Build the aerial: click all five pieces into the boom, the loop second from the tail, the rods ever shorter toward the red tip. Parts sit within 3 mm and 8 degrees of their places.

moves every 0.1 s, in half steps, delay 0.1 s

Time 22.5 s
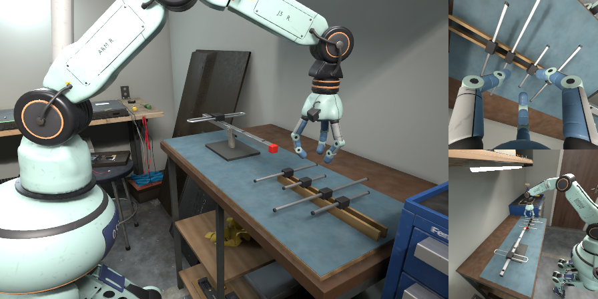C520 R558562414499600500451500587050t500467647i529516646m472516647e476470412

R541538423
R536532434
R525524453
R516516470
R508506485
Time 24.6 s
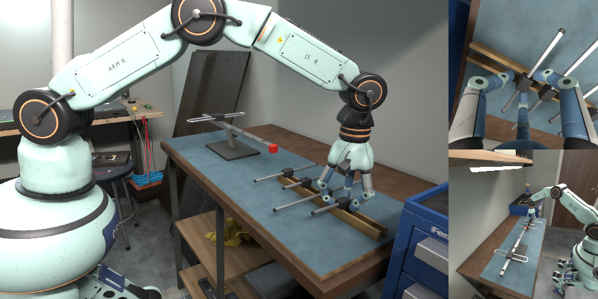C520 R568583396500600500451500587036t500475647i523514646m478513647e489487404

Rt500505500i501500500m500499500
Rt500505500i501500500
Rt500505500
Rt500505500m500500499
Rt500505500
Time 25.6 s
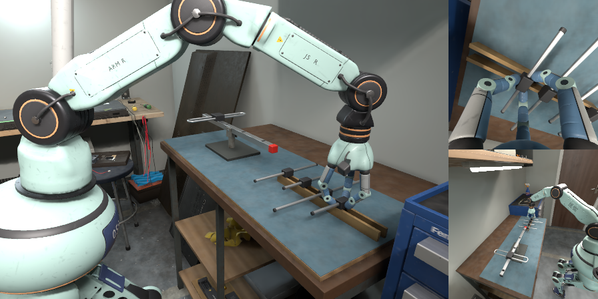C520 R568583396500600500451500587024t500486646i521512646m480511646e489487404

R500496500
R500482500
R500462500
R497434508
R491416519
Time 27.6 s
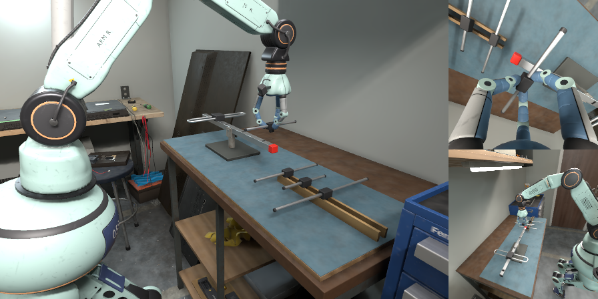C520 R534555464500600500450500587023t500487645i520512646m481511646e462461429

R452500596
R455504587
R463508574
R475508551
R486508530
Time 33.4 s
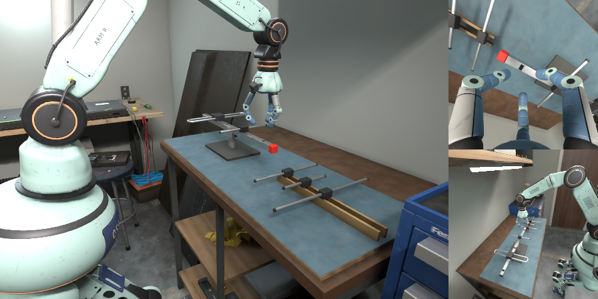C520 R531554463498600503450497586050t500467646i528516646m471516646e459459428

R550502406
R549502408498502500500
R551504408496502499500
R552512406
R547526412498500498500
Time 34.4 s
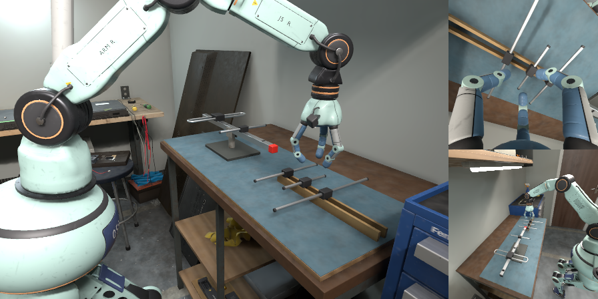C520 R557566415499600501450498587050t500467646i529516646m471516646e477471412

R520528458
R514518474
R508508487
R503504496498500500500
hold
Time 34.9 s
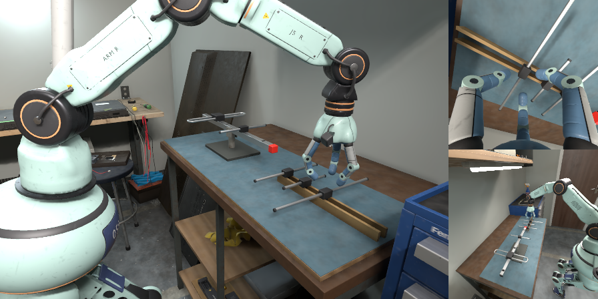C520 R562571407500600501451499587050t500467646i529516646m471516646e482477408

hold
hold
R500508500
R500516500
R500528500
R500536500
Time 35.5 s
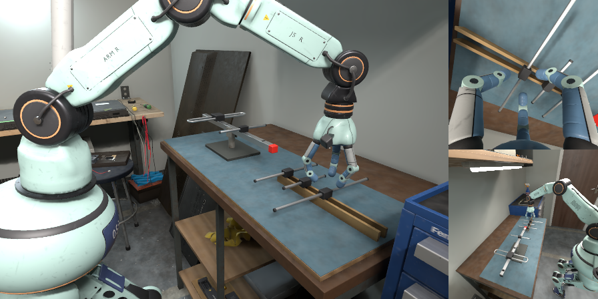C520 R562573407500600500451500587050t500467646i529516646m471516646e482478408

R500538500
R500534500t500505500i497498500m504498500
R500524500
R500514500
Rt500505500i497498500m504498500
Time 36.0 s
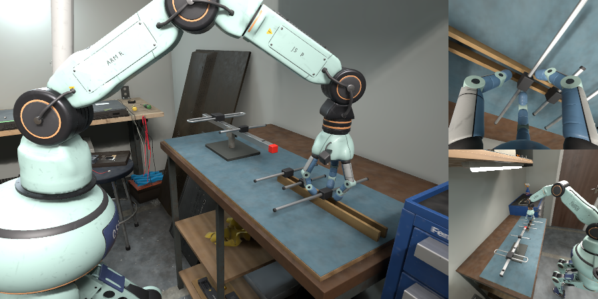C520 R562582407500600500451500587044t500471646i527515646m473515646e485481409

R500502500t500505500i497498500m504498500
Ri497498500
Rt500505500i497498500m504498500
Rt500505500i497498500m504498500
Ri497498500
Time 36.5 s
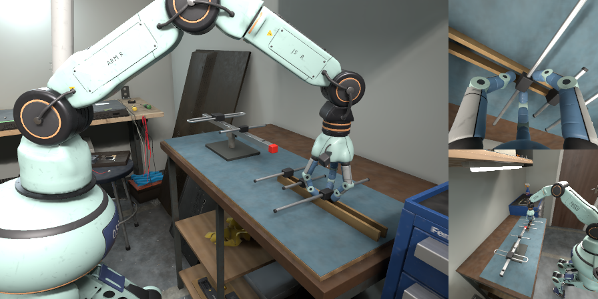C520 R562583407500600500451500587034t500477646i523513646m478513646e485481409

Rt500505500i500501500m499500500
Rt500505500i501501500
Rm499501500
hold
Rt500509495i487493494m514492494
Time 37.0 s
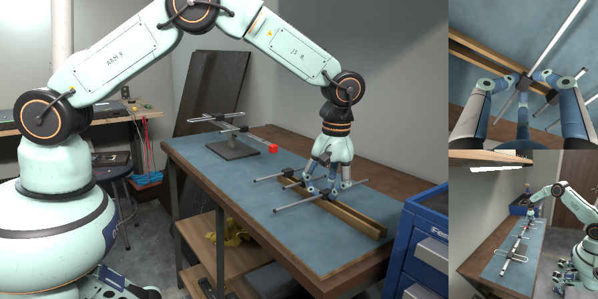C520 R562583407500600500451500587029t500484647i523513646m478512647e485481409

Rt500519489i474485486m526485485
Rt500526483i466480477m534480476
hold
R500498500i468482478
R500484500t500524485i468482479
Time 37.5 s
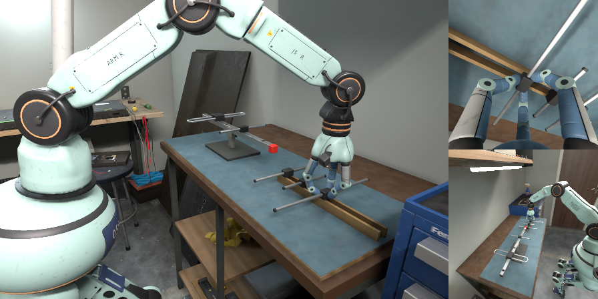C520 R562583407500600500451500587023t500487645i520511645m481511646e485481409

R500462500
R497436504
R494418513
R480422540
R466438566
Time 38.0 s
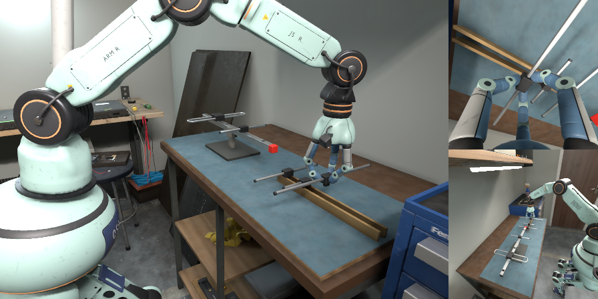C520 R561570408500600500451500587023t500487645i520511645m481511646e481476409

R458450583
R458458585
R458460585
R455462587
R453472590
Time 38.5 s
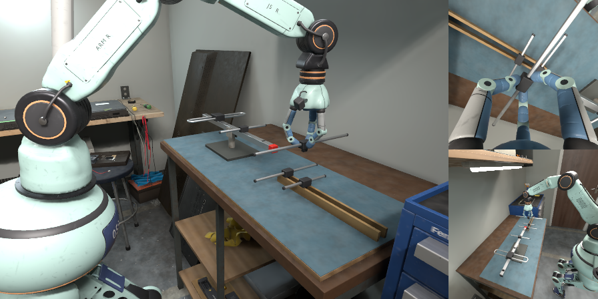C520 R550556429500600500451500587023t500487645i520511645m481511646e470465417

R453484590
R453492592
R452496594
R452498594
R452500594
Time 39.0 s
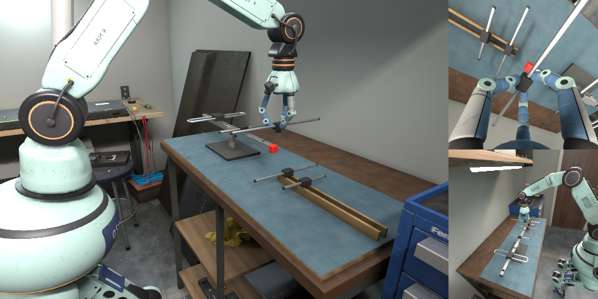C520 R537552453500600500451500587023t500487645i520511645m481511646e462460425

R453500592
R453500592
R452500594502500500500
R452500594
R453500592
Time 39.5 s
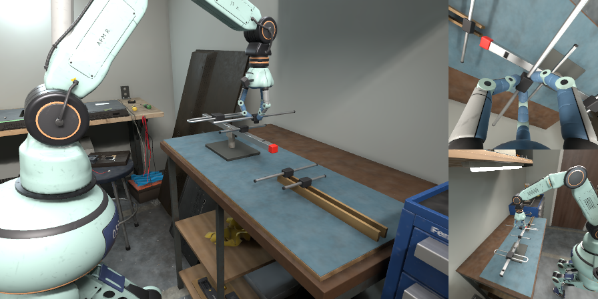C520 R524552479500600500451500587023t500487645i520511645m481511646e457460434

R451500592
R451500592
R451500592
R453500592
R453502592
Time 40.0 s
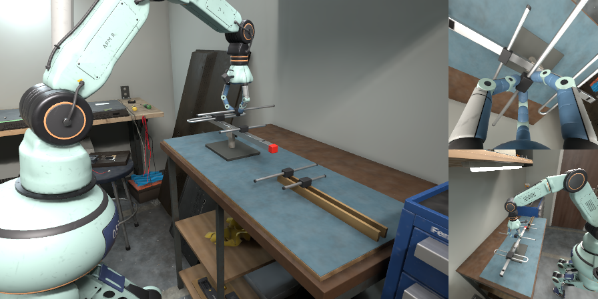C520 R511552504500600500451500587023t500487645i520511645m481511646e455463445

R453502592502500500500
R452500594
R450500594
R451502592
R453502592
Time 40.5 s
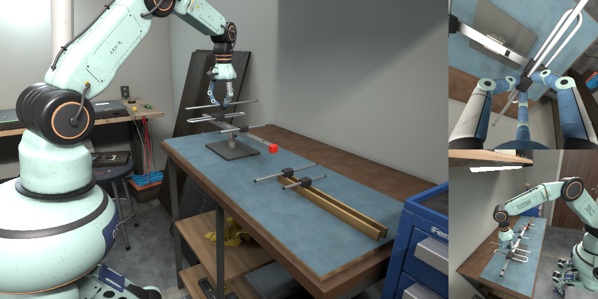C520 R498552529500600500451500587023t500487645i520511645m481511646e452470459

R453502590
R459512579
R467522564
R478522543
R486518526
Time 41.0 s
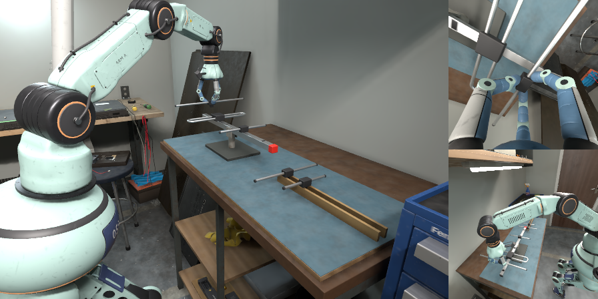C520 R486554552500600500451500587023t500487645i520511645m481511646e449484474

R494510511
hold
R500502500
Rt500523486
hold
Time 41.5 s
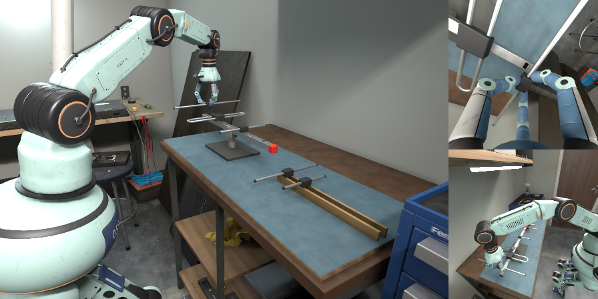C520 R484557555500600501451499587023t500487645i520511645m481511646e448487477

hold
hold
R496504497500498500500
R493510493
R489514490500498500500
R487516490
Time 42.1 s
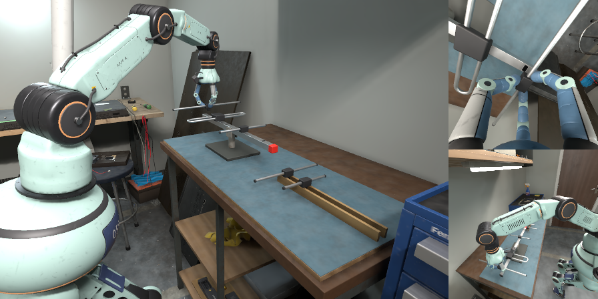C520 R483559554500600501450499587023t500487645i520511645m481511646e448486476

R491516493
R494514497
R498510500
R500510500
R500510500
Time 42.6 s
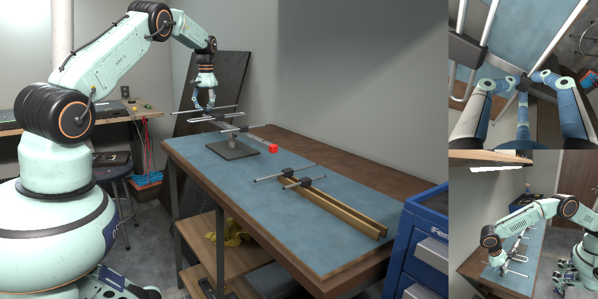C520 R482562553500600501450499587023t500487645i520511645m481511646e447484475

R500512500
R500514500i469481478m532481476
R500514500
R500508500
hold
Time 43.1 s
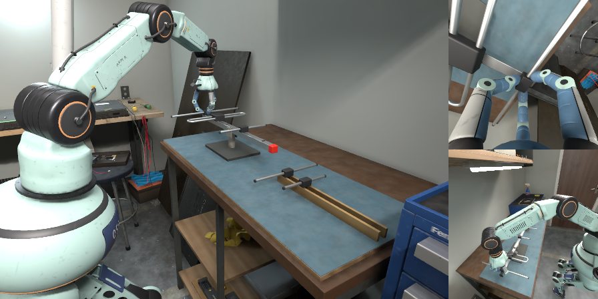C520 R482565553500600501450499587023t500487645i520511645m481510645e447484475

hold
R500510500
R500516500
R500518500
R500522500
hold
Rt500524485i468483479m532482478
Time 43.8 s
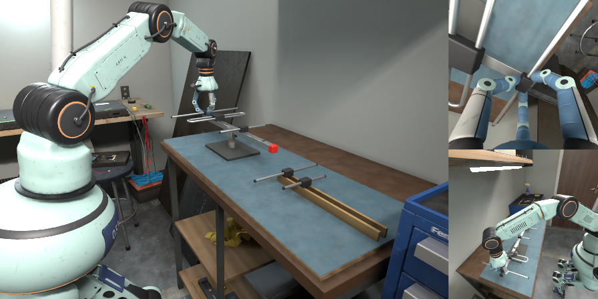C520 R482566553500600502450498587023t500487645i520511645m481510645e447484475

R500512500
R500504500
R498498502
R498496502
R500494500
hold
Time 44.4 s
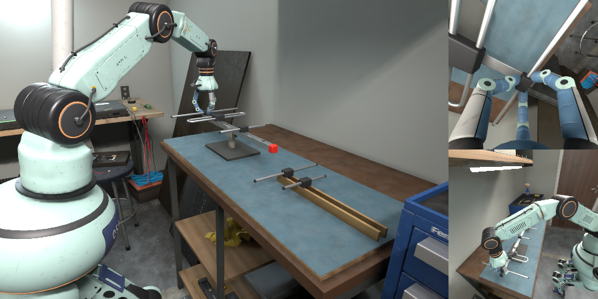C520 R482565553500600501450499587023t500487645i520511645m481511645e447484475

hold
R498498502t500513493i483490491m518490491
R498500502t500501500i499500500m501500500
Rt500498500i502501500m498501500
Rt500496500i503502500m497502500
R500502500t500489500i506504500m495504500
Rt500487500i507505501m494504500
Rt500491500i503503501m497503500
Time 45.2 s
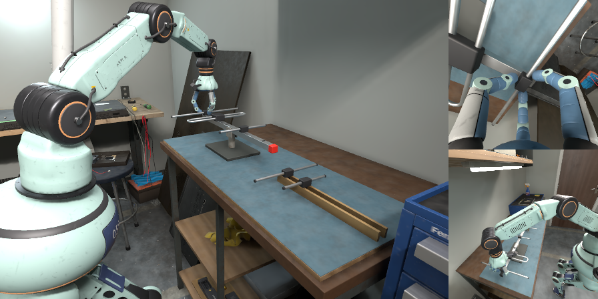C520 R482565553500600501450499587036t500478646i525514646m476513646e447484476

Ri498499500m501500500
R500498500i496498500
R500482500
R503464496t500500501
R514448476
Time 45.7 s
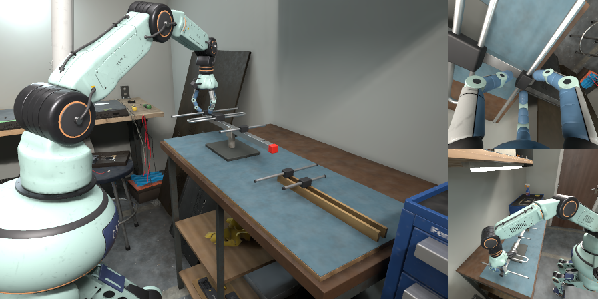C520 R482563553500600501450499587040t500472646i524514646m476514646e447484475

R527444453
R538462429
R547486414t500495500i505503501m495503501
R549498408
R549500408
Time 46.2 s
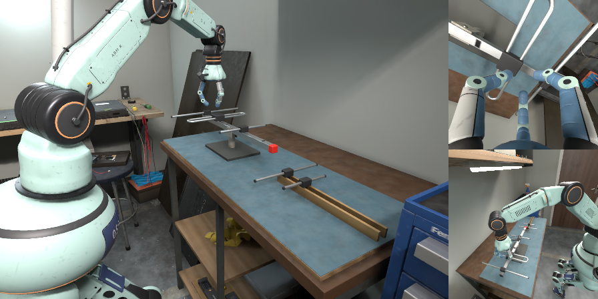C520 R491554536500600502450499587044t500470647i526515647m474515647e449473464

R552500406498500500500i502501500m498501500
R552498406
R552498406
R552500406
R552500406
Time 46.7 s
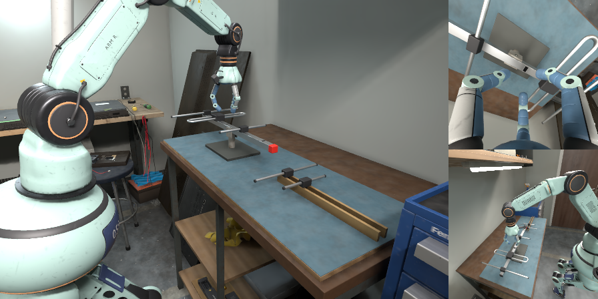C520 R505554511500600501450499587050t500467647i529516647m471517647e453464449

R550500406
R550500406
R549500408
R551500408
R552500406
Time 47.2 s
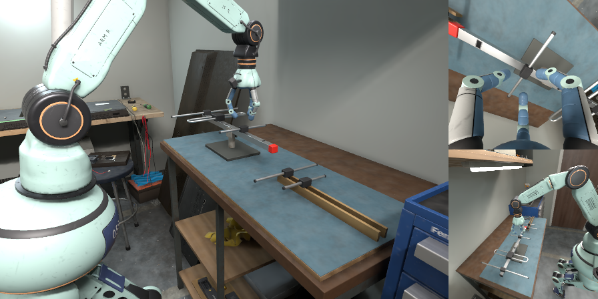C520 R518554485500600501450499587050t500467647i529516647m471517647e455459437

R552500404
R550500406498502500500
R550500406
R551500408
R552500406
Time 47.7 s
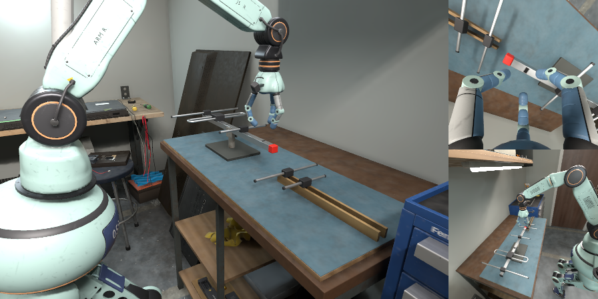C520 R532554460500600501450499587050t500467647i529516647m471517647e459459427

R552500406
R550504406
R549512408
R544534419
R538558429
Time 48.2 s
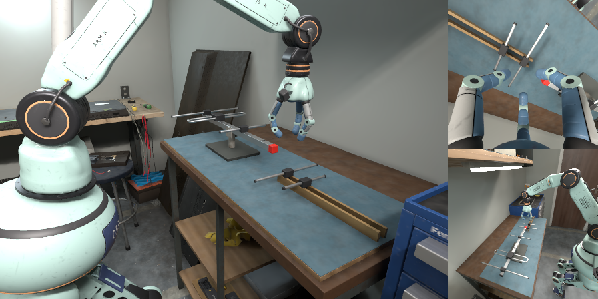C520 R546555435500600501451499587050t500467647i529516647m471517647e466462420

R530566444
R523562455
R514546470
R511530481
R505514493
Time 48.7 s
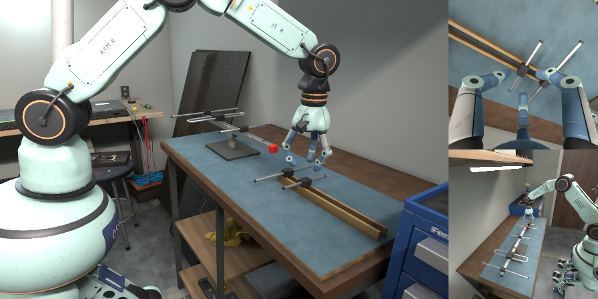C520 R553570422500600500450500587050t500467647i529516647m471517647e475470415

hold
R500500500
hold
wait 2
R500506500
R500516500
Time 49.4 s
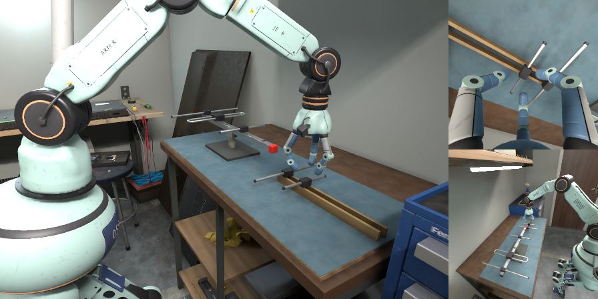C520 R553572422500600500450500587050t500467647i529516647m471517647e476471415

R500528502
R500538502
R500538500
R500534500t500505500i495497500m505497500
R500524500
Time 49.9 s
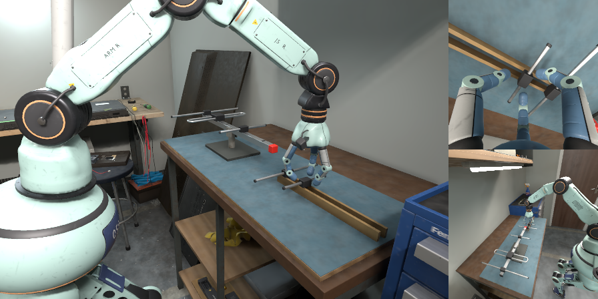C520 R553580422500600500450500587050t500467647i529516647m471517647e479474415

R500516500t500506500i495497500
Rt500505500i495497500m505497500
Rt500505500i495497500m505497500
Rt500505500i495497500m505497500
Rt500505500i497499500m502499500
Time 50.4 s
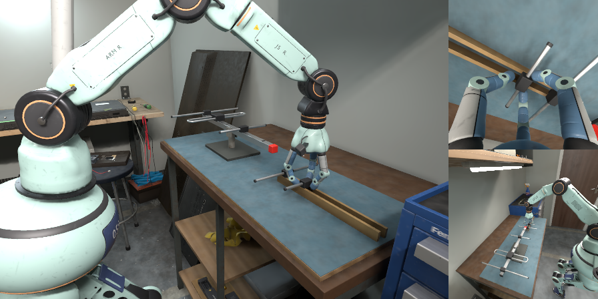C520 R553583422500600500450500587034t500476647i522512647m478513647e480476415

Rt500505500i499500499m500500499
Rt500505500
Rt500505500
Rt500505500m501500500
Rt500505500
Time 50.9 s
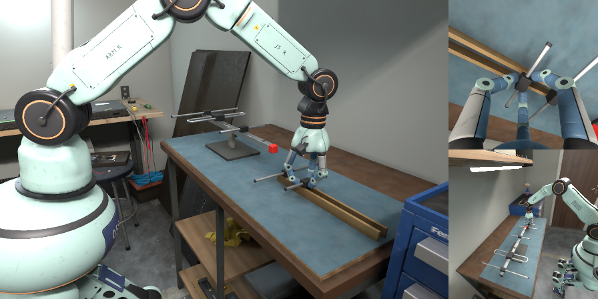C520 R553583422500600500451500587029t500483647i521512647m477512647e480475415

Rt500505497i493496497m507496497
Rt500515492i479488489m521488489
Rt500523485i468481479m532481479
Rt500526483i466481476m534481476
Rt500525484
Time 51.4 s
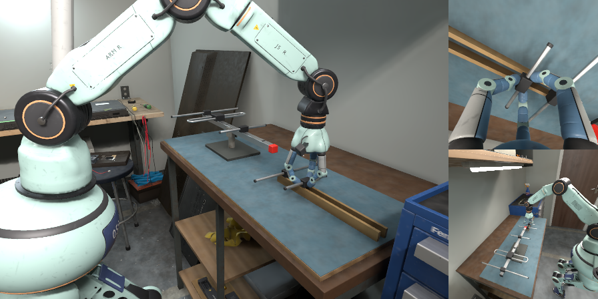C520 R553583422500600500451500587023t500486646i519511646m479511646e480475415

R500498500
R500486500
R500468500
R499442504
R497422510
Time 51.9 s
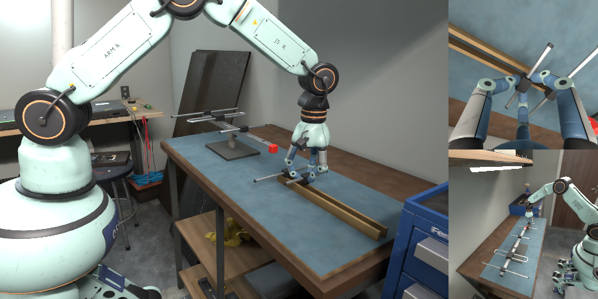C520 R553578422500600500451500587023t500487645i519511646m479511646e479474415

R488418529
R477426551
R468438568500502500500
R465450578
R462468585
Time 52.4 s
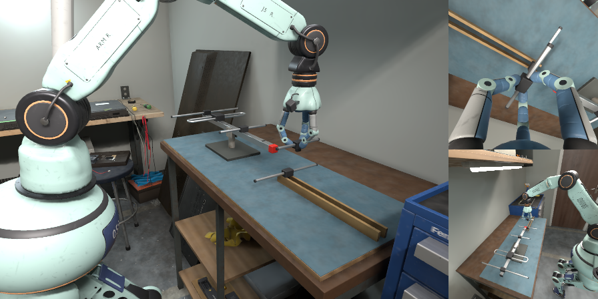C520 R548558434501600500451501587023t500487645i519511646m480511646e470465418

R461484589502502500500
R459494591
R461500587
R465504578
R471508565502502500500
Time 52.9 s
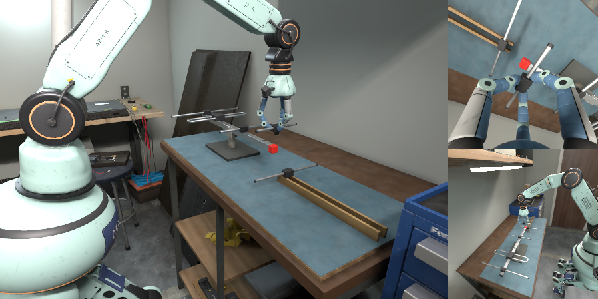C520 R537555458501600500452500588023t500487645i519511646m480511646e463461426

R480508544
R488508527t500524485m534483476
R494504511
hold
R500500500
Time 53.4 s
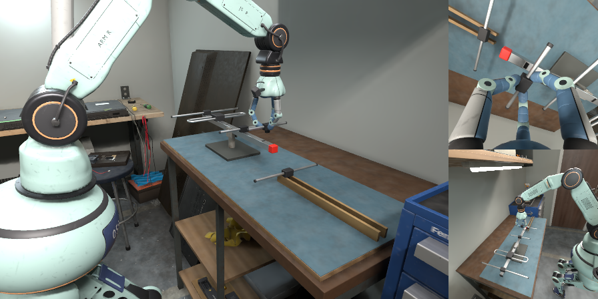C520 R533557467501600501453500588023t500487645i519511646m480511646e462461430

hold
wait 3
R496504497
R491510495498500502500
R487516490
R487518490
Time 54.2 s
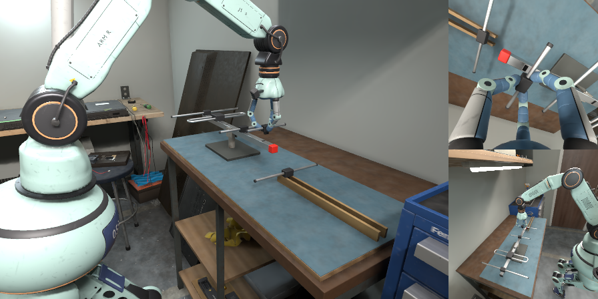C520 R532559466500600500453500588023t500487645i519511646m480511646e462461430

R491516493
R495514495
R496512497
R498510500
R500510500
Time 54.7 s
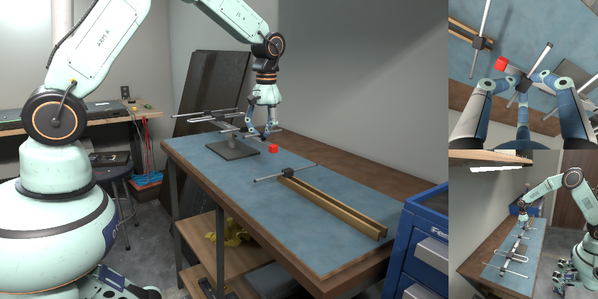C520 R530563464500600500453500588023t500487645i519511646m480511646e461461429

R502512500
R500512500t500523485i466483476
R500512500
R500508500
hold
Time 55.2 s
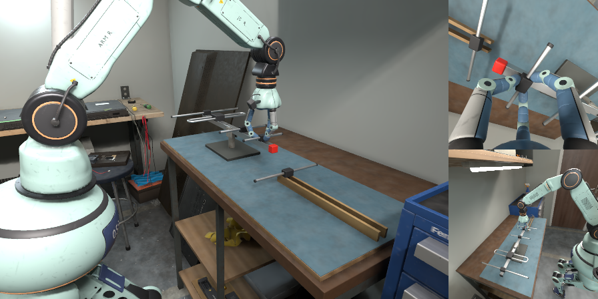C520 R530565464500600500453500588023t500487645i519511646m480512645e462462430

hold
R500510500
R500516500
R500518500
R500522500t500522487m534483477
hold
